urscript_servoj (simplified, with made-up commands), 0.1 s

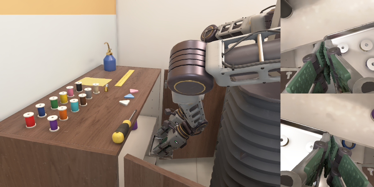R joints 72 54 -131 112 -2 -50 -67, 471 -263 573, 61 1 -79, 1 -100 -1, 2. L joints 78 -10 -137 86 -143 65 -49, 464 -106 573, 62 1 -79, 1 -100 0, 2. Torso joints 261. Camera 388 639 1160, 21 -90 -37, -97 -23 1
right: servoj([1.2649, 0.9497, -2.2930, 1.9559, -0.0264, -0.8765, -1.1630])
right: rq_move(250)
left: servoj([1.3606, -0.1780, -2.3859, 1.5045, -2.5036, 1.1393, -0.8538])
left: rq_move(250)
set_torso([0.261])

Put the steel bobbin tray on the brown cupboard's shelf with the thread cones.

right: servoj([1.1678, 0.8496, -2.2066, 1.7882, 0.0029, -0.8207, -1.1737])
right: rq_move(255)
left: servoj([1.2543, -0.1369, -2.3663, 1.3564, -2.5754, 1.0647, -0.9356])
left: rq_move(255)
